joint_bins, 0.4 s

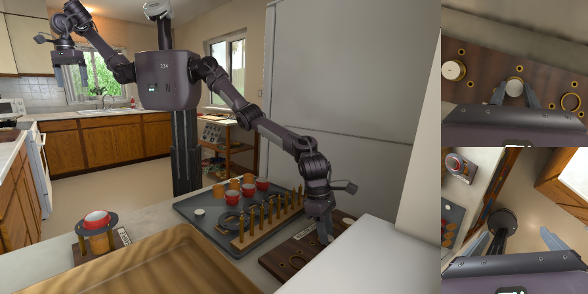R joints -8 139 37 122 -75 51 150, 374 -238 476, 0 0 -100, 0 -100 0, 110. L joints 24 42 22 36 -32 -57 55, 459 706 36, 13 26 -96, 89 -46 0, 37. Torso joints 833. Base. Camera 1059 557 452, -93 -27 -26, -27 96 -1

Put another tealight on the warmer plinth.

128 128 128 128 128 128 128 255 128 128 128 129 128 128 128 113 128 128 128 128
